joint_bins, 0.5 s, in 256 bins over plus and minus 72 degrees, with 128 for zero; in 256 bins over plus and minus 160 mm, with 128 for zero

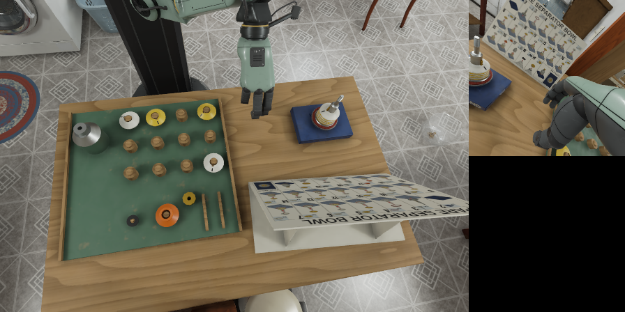R joints -52 8 115 -30 -99 45, 451 326 121, 0 0 -100, 100 -7 0, 67, tips 20 13 149, 31 98 150, 8 99 149, -13 48 80. Torso joints 737. Base. Camera 821 173 707, -34 11 -94, 15 99 6

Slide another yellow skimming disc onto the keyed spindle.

147 100 145 142 150 110 148 128 128 128 128 128 128 128 128 128 128 128 128 128 128 128 128
